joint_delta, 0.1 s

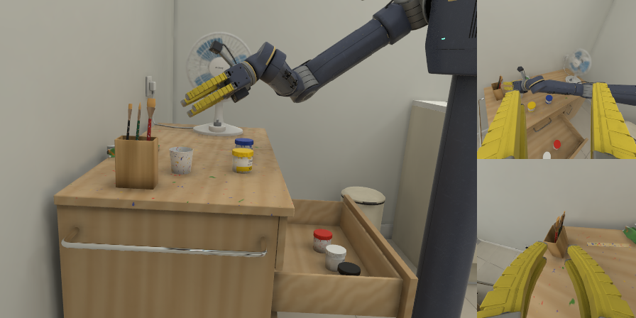R joints 48 22 -50 86 23 -67 -90, 833 -145 961, 89 7 -45, -11 -93 -35, 35. L joints 53 32 -34 142 -139 76 19, 464 5 1248, 40 -88 -25, -84 -46 29, 110. Camera 1117 727 1060, -42 -87 -24, -90 42 5

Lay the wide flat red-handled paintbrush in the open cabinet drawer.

R545473501430568469483499 L500500500500501499500500
